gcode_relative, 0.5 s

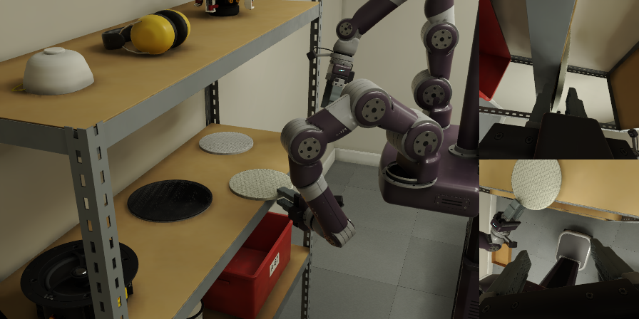R 333 -62 203, 14 32 -94, 39 -89 -24, 94. L 393 170 4, 85 -53 1, -1 0 100, 26. Camera -48 1460 741, 37 -83 -42, -92 -40 -2

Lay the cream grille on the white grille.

T2 G91 G1 X9.8 Y-6.7 Z0.8
